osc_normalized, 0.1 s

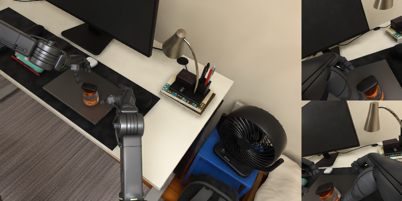R 563 -46 153, 5 86 -50, 100 -5 0, 80, tips 13 -7 104, 18 85 106, 3 85 105, -10 86 102, -24 83 88. L 564 91 149, 12 -22 -97, -94 -33 -4, 52, tips 12 -7 105, 18 -71 105, 3 -72 106, -11 -71 102, -23 -74 92. Camera 133 -419 824, 56 30 -77, 57 -81 11

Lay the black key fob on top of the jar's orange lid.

[0.000, 0.000, 0.000, 0.000, 0.000, 0.000, -1.00, 0.000, 0.000, 0.000, 0.000, 0.000, 0.000, 0.000, 0.000, 0.000, 0.000, 0.000, 0.000, 0.000, 0.000, 0.000, -0.038, 0.094, 0.050, 0.000, 0.000, 0.000, -0.31, 0.000, 0.000, 0.000, 0.000, 0.000, 0.000, 0.000, 0.000, 0.000, 0.000, 0.000, 0.000, 0.000, 0.000, 0.000]
